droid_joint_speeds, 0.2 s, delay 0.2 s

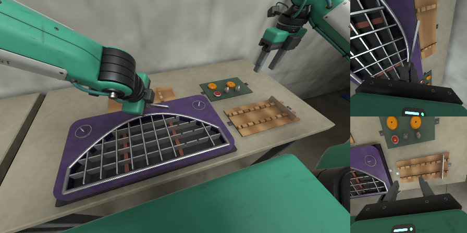R joints 102 78 -73 110 -77 116 35, 451 -466 1096, 0 0 -100, 1 -100 0, 56. L joints 144 11 -125 126 -86 39 -7, 464 -24 1021, 43 -21 -88, 78 -39 48, 3. Torso joints 556. Base. Head -17 50. Camera 128 -25 1342, 61 -19 -77, -29 -96 0

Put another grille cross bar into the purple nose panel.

[0.00, 0.00, 0.00, 0.00, 0.00, 0.00, 0.00, 0.49, -0.02, -0.24, 0.08, -0.20, 0.39, 0.28, 0.37, 1.00, 0.000, 0.000, 0.000, 0.00, 0.00, 0.00]
